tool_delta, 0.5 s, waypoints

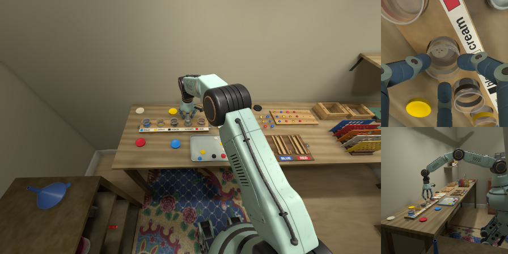R -16 656 583, 0 100 0, -85 0 -53, 35, tips 0 -26 147, 22 13 146, -22 13 146. Base. Camera 734, 0 79 62, 100 0 0

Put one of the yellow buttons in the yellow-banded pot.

R689525503500500508502t500499500i501501500m500501500
